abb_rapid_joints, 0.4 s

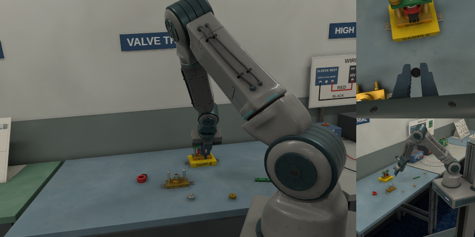R joints 15 40 -39 121 -57 -13 -98, 409 -421 113, 26 -50 -83, -89 -46 0, 13. Torso joints 567. Base. Camera 74 470 489, 44 -87 -24, -90 -44 -6
MoveAbsJ [14.8,39.7,-39.2,121.2,-57.2,-13.5,-97.5], vmax, fine, tool0;
g_MoveTo 13.5;
Set_torso [566.7];
Set_base [0.0,0.0,0.0];

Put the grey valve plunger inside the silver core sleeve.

MoveAbsJ [2.1,39.0,-39.3,122.3,-51.8,-9.0,-96.3], vmax, fine, tool0;
g_MoveTo 7.5;
Set_base [-0.1,0.0,0.0];
